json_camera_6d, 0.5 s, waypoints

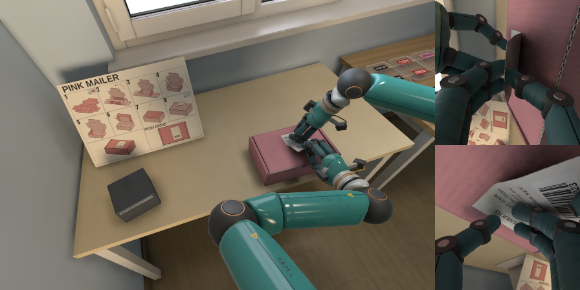R 259 -38 719, -28 46 84, -43 72 -54, 13, tips 0 -16 145, 12 13 145, -12 15 146. L 273 9 655, -22 -51 83, 16 83 54, 0, tips 0 5 145, 12 -7 147, -12 -7 146. Base. Camera 657, -8 -62 -78
{"right": {"position": [0.259, -0.038, 0.719], "rotation": [0.857, 0.515, 0.005, -0.431, 0.723, -0.541], "gripper": 0.013, "thumb": [0.000, -0.016, 0.145], "index": [0.012, 0.013, 0.145], "middle": [-0.012, 0.015, 0.146]}, "left": {"position": [0.273, 0.009, 0.655], "rotation": [0.964, -0.247, 0.098, 0.156, 0.825, 0.543], "gripper": 0.000, "thumb": [0.000, 0.005, 0.145], "index": [0.012, -0.007, 0.147], "middle": [-0.012, -0.007, 0.146]}, "base": [0.000, 0.000, 0.000]}

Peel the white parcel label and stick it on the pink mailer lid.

{"right": {"position": [0.261, -0.034, 0.724], "rotation": [0.859, 0.512, 0.003, -0.431, 0.725, -0.537], "gripper": 0.016, "thumb": [0.000, -0.016, 0.145], "index": [0.012, 0.021, 0.150], "middle": [-0.012, 0.014, 0.146]}, "left": {"position": [0.273, 0.009, 0.655], "rotation": [0.964, -0.247, 0.099, 0.155, 0.825, 0.543], "gripper": 0.002, "thumb": [0.000, 0.009, 0.145], "index": [0.012, -0.012, 0.147], "middle": [-0.012, -0.012, 0.146]}, "base": [0.000, 0.000, 0.000]}
